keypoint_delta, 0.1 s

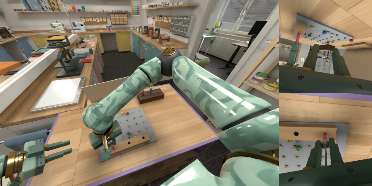R -129 451 171, -1 100 0, -82 -1 -57, 17. L -312 441 153, 63 57 53, -64 0 77, 30. Base. Head -25 41. Camera 552, 0 65 76, 100 0 0

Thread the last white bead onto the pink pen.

R500500500486501491514501510 L500500500 B500500500
